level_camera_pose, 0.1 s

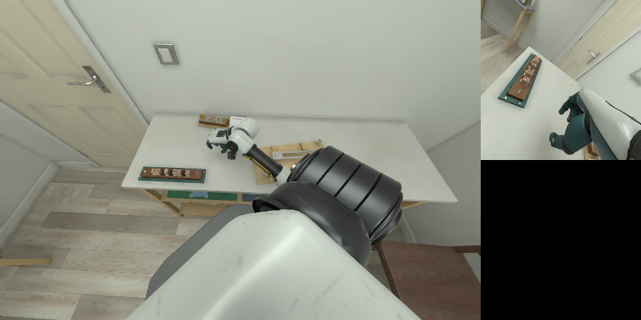R -107 602 425, -14 98 13, -94 -18 29, 25, tips 15 19 124, 15 74 125, 6 43 74, -10 40 66, -21 39 60. Base. Head -43 58. Camera 708, 0 85 52, 100 0 0
R473651356486598513406482529025t500500500i500500500m500500500r500500500l500500500 B500500500 E500500

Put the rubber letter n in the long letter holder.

R487650360488598517426480564024i500501500l499500499
